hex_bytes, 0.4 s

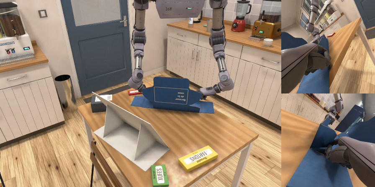R 76 817 1232, 24 97 -6, 91 -24 -33, 0, tips 33 78 94, 27 111 121, 5 40 64, -11 37 59, -27 36 54. L 392 804 1230, -35 94 4, 93 35 -13, 0, tips 33 -78 94, 26 -110 122, 5 -41 64, -11 -38 60, -27 -36 55. Base. Camera 810, -2 51 86, 100 4 0

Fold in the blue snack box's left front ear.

800800800800800800FFF8008008008008008008008008008008008008008008007CEA2672B800800800FFF8008008008048067FC8008008007FF8117E0800800800800800800
